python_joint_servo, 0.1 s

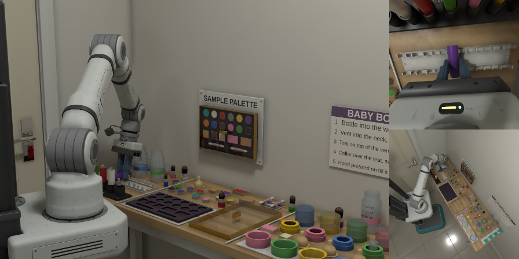R joints -52 50 85 10 57 -151, 385 469 27, -25 -8 -97, -29 96 -1, 24. Torso joints 527. Base. Camera -371 -1378 613, 48 85 -21, 87 -50 0
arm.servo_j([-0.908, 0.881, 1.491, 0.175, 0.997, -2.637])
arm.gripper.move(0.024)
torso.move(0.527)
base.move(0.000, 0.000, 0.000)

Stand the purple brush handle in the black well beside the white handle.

arm.servo_j([-0.908, 0.873, 1.491, 0.174, 1.005, -2.636])
arm.gripper.move(0.015)
